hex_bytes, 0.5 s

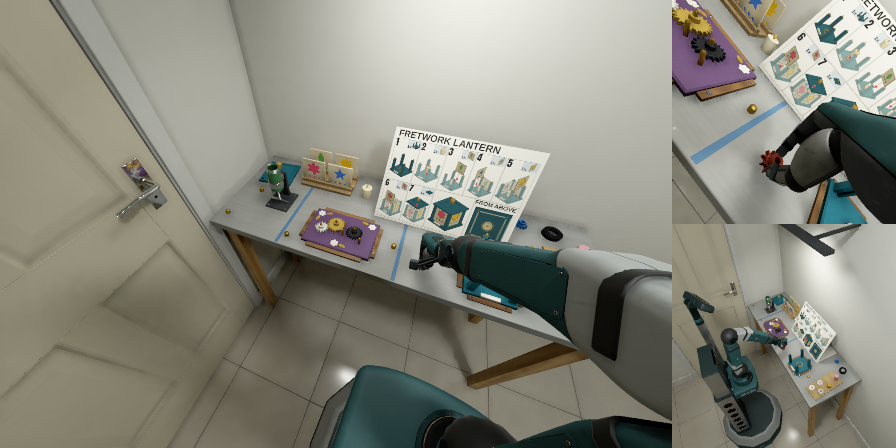R 244 570 354, 0 100 0, 13 0 99, 5, tips 15 33 124, 16 60 125, 7 44 66. Base. Head 25 49. Camera 622, 0 75 66, 100 0 0

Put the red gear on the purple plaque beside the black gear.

C2E9B55967F67FC588FFF80080080080080080080180E7FD800800800800800
